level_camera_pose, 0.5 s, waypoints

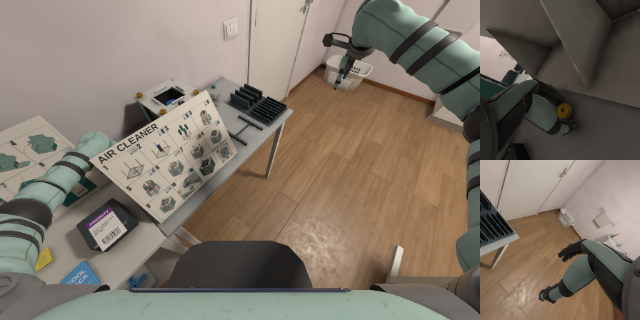R 322 294 518, 0 100 -3, 54 3 84, 69, tips 12 -2 104, 18 80 105, 3 80 105. L -389 610 383, 0 100 0, -94 0 -34, 41, tips 13 -13 104, 18 -66 105, 3 -66 105. Base. Head 0 52. Camera 620, 0 82 57, 100 0 0
R580574379500600497554503584069t500500500i500500500m500500500 L403652346500600500406500466041t500500500i500500500m500500500 B500500500 E500500

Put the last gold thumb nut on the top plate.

Ri500501500m500501500 L403652346500600500406500466028t500493500i500507500m500507500 E500499
